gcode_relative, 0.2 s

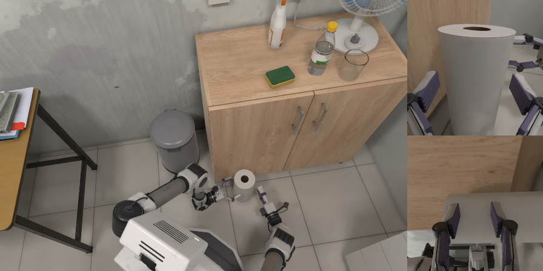R 610 -9 172, 54 84 1, 1 0 -100, 45. L 555 108 172, 87 -49 0, -49 -87 0, 96. Camera 69 -165 1664, 37 35 -86, 60 -80 -7

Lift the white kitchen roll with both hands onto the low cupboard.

T1 G91 G1 X1.2 Y15.6 Z-0.8
T2 G91 G1 X16.9 Y-10.1 Z-1.5
